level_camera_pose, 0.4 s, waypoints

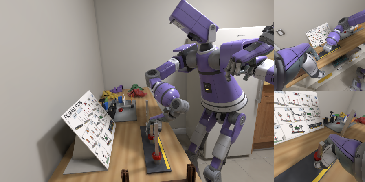R 48 429 699, -36 90 -26, -58 0 82, 26, tips 14 19 124, 15 75 125, 6 44 66, -10 40 59. L 381 120 568, 1 97 25, 100 0 -6, 29, tips 15 -16 124, 15 -78 125, 7 -43 74, -10 -40 66. Base. Camera 1283, -2 25 97, 100 6 0
R512607425464590474442500582026t500500500i500500500m500500500r500500500 L595530392501597525600500494029t500500500i500500500m500500500r500500500 B500500500

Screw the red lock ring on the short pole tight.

R512607426494590456401500515027i500499500m500500507r500500507 Lt499501500r500500499
